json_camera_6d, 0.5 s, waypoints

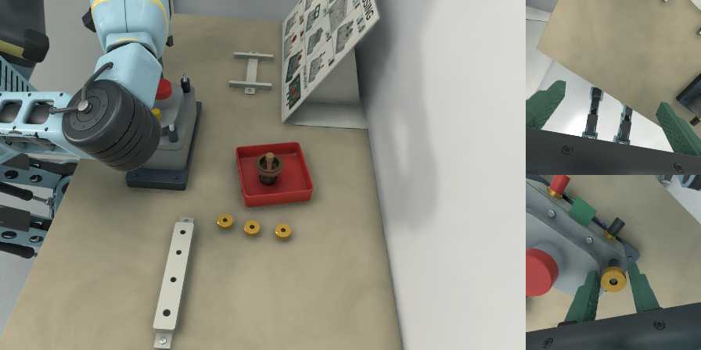R -221 -203 879, -4 67 75, -74 -52 42, 34. L -236 -480 984, -5 66 75, 33 71 -61, 110. Base. Camera 661, 5 -66 -75
{"right": {"position": [-0.221, -0.203, 0.879], "rotation": [-0.667, 0.540, -0.514, -0.744, -0.516, 0.424], "gripper": 0.034}, "left": {"position": [-0.236, -0.480, 0.984], "rotation": [0.941, -0.219, 0.256, 0.334, 0.715, -0.615], "gripper": 0.110}, "base": [0.000, 0.000, 0.000]}

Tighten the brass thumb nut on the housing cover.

{"right": {"position": [-0.219, -0.203, 0.879], "rotation": [-0.989, -0.132, 0.073, 0.147, -0.734, 0.663], "gripper": 0.000}, "left": {"position": [-0.236, -0.480, 0.984], "rotation": [0.941, -0.219, 0.256, 0.334, 0.715, -0.615], "gripper": 0.110}, "base": [0.000, 0.000, 0.000]}
